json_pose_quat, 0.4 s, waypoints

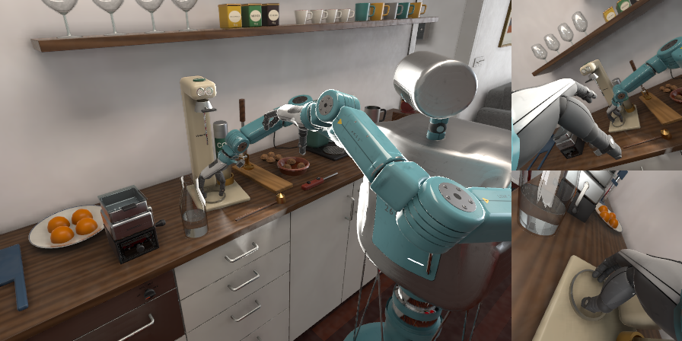R 439 -597 40, 1 0 -100, 92 -38 1, 45, tips 15 17 125, 21 77 126, 4 77 125. L 346 -258 341, -12 -50 -86, -32 84 -45, 96, tips 15 12 123, 21 -106 124, 4 -106 125. Camera 824 406 630, -45 -78 -43, -86 51 -4
{"right": {"position": [0.439, -0.597, 0.040], "rotation": [0.004, 0.831, 0.556, 0.003], "gripper": 0.045, "thumb": [0.015, 0.017, 0.125], "index": [0.021, 0.077, 0.126], "middle": [0.004, 0.077, 0.125]}, "left": {"position": [0.346, -0.258, 0.341], "rotation": [0.098, 0.140, -0.954, 0.248], "gripper": 0.096, "thumb": [0.015, 0.012, 0.123], "index": [0.021, -0.106, 0.124], "middle": [0.004, -0.106, 0.125]}}

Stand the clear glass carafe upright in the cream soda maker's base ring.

{"right": {"position": [0.439, -0.596, 0.033], "gripper": 0.044, "thumb": [0.015, 0.020, 0.125], "index": [0.021, 0.074, 0.126], "middle": [0.004, 0.075, 0.125]}, "left": {"position": [0.346, -0.258, 0.340]}}
